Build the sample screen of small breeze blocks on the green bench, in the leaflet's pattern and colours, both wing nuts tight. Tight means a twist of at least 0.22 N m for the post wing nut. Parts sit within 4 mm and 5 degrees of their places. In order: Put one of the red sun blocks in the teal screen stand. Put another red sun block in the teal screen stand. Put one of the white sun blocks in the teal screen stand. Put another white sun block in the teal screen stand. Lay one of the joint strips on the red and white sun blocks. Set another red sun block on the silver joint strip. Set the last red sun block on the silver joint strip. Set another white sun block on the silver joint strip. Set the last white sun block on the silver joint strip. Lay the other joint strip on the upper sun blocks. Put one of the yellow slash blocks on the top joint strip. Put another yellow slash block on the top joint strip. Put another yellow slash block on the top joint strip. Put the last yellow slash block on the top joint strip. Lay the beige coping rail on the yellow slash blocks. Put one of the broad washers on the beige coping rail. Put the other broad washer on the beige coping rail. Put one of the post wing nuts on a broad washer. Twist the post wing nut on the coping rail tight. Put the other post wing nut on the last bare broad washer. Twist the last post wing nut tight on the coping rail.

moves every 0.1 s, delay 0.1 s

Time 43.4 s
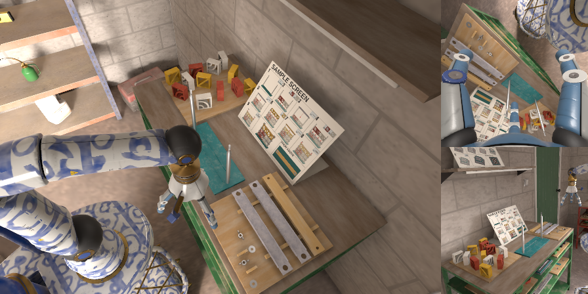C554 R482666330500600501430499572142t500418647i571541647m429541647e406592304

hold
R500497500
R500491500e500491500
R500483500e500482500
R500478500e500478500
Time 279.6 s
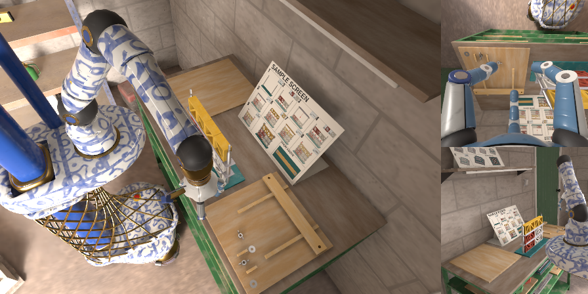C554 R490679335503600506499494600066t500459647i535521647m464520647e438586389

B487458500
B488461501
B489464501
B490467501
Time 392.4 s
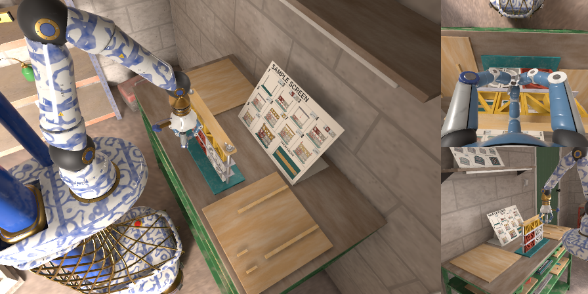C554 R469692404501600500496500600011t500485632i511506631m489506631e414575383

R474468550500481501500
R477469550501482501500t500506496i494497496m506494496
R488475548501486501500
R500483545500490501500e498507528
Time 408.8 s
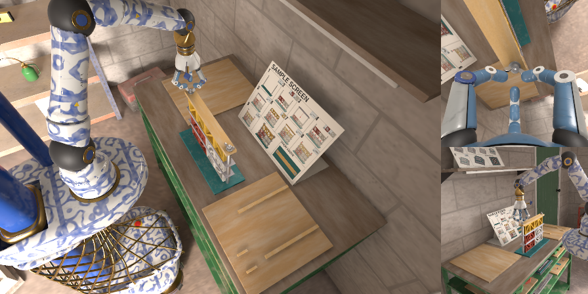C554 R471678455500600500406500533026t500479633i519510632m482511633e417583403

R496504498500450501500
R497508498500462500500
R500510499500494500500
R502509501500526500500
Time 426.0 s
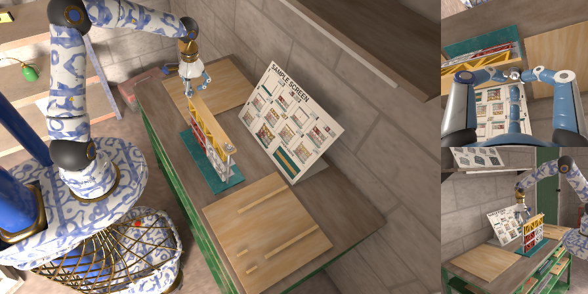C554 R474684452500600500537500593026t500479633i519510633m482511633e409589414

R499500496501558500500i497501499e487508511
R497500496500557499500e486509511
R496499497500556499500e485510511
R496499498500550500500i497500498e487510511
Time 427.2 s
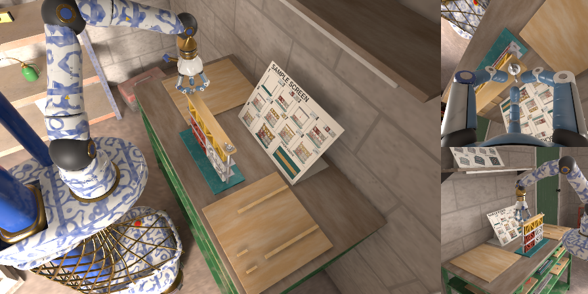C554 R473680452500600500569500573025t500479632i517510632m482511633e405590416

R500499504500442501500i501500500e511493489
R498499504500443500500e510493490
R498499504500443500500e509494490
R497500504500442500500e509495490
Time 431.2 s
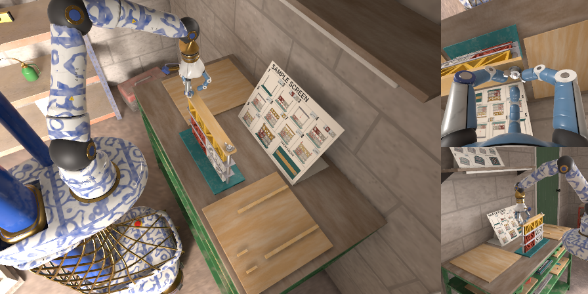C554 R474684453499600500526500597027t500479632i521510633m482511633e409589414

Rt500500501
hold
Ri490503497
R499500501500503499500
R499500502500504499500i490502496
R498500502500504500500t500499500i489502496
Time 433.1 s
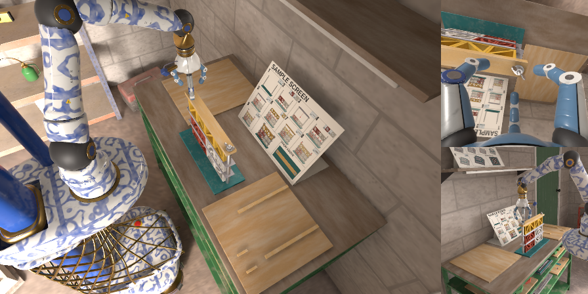C554 R471676447503600502483499599084t500445646i538526646m458524646e409583406

R486506440504505495500i508502500
R486508437504506494500t500498500
R486508439503506494500t500498500
R487508446503505496500i501500500
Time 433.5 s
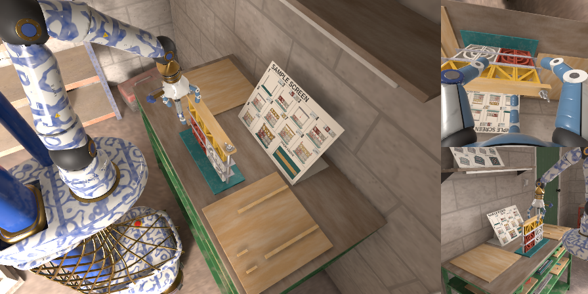C554 R466679421512599508490493599099t500443647i549529647m450529647e405572379

R490507457502504496500
R493504471501504497500
R496501483
R499500493499501499500
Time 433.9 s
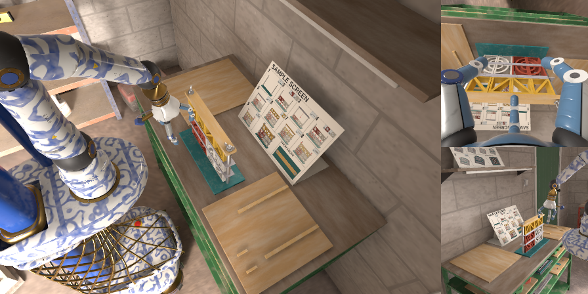C554 R462681405517598512495489599100t500442647i550529647m450529647e408572349

hold
R500500500
hold
hold
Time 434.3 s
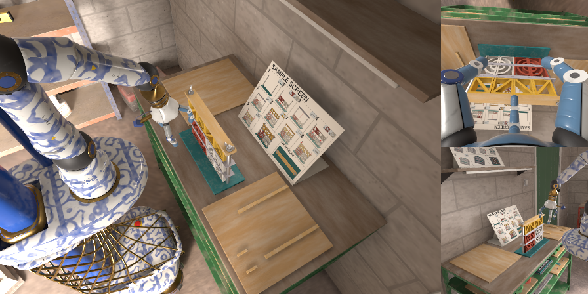C554 R462681404518598511495490599100t500442647i550529647m450529647e407572347

hold
hold
hold
hold
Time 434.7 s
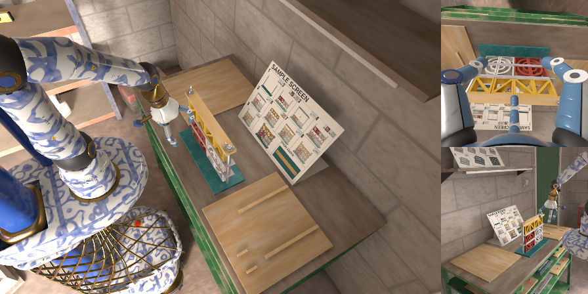C554 R462681404518598511496490599100t500442647i550529647m450529647e407572347

hold
hold
hold
hold
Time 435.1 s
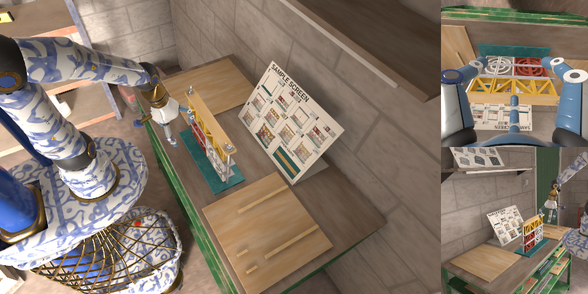C554 R462681404518598511496490599100t500442647i550529647m450529647e407572347

done
